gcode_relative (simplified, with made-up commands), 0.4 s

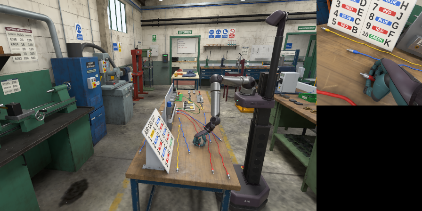R 494 461 -4, 0 34 -94, 100 -2 0, 3, tips 18 33 106, 19 60 108, 6 43 74, -10 40 66, -22 39 60. Base. Camera 596 1656 709, 17 -94 -31, -99 -17 -2

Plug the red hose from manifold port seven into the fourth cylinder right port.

G91 G1 X0.0 Y0.0 Z0.0 A0.0 B0.0 C0.0 S0.5
M100 (thumb) 2.2 15.6 -9.8
M100 (index) 3.6 -16.3 -10.8
M100 (middle) 0.1 -0.2 -2.7
M100 (ring) -0.1 -0.1 -2.8
M100 (little) 1.0 0.0 -3.2
